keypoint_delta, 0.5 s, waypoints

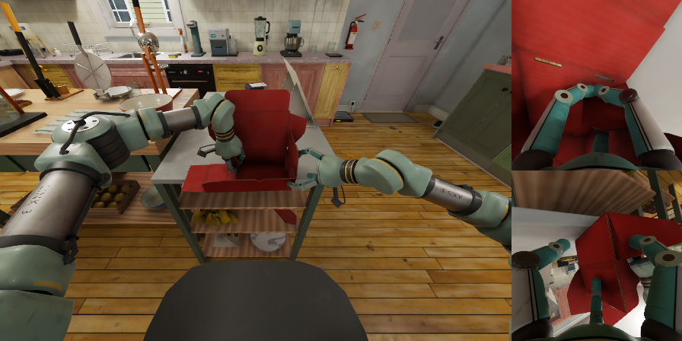R 146 375 415, -56 55 62, -78 -59 -19, 90, tips 0 -52 146, 53 29 146, -42 23 147. L -83 430 492, 9 99 11, -80 0 60, 1, tips 0 2 144, 2 -7 145, -14 7 144. Base. Head 0 42. Camera 1286, 0 67 74, 100 0 0

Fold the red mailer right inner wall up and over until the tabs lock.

R491485544464516451492542421t500508499i492497500m509495499 L497526501471501513528499471t500476483i473521473m540508472 B500500500
